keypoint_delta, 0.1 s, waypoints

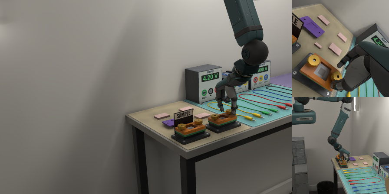R 249 377 1036, 0 100 0, -45 1 89, 22, tips 8 18 125, 15 68 125, 7 43 74. Camera 430, -2 29 96, 100 8 0

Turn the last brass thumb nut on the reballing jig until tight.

R479500496498501509502501494t509507499i500500500m500500500
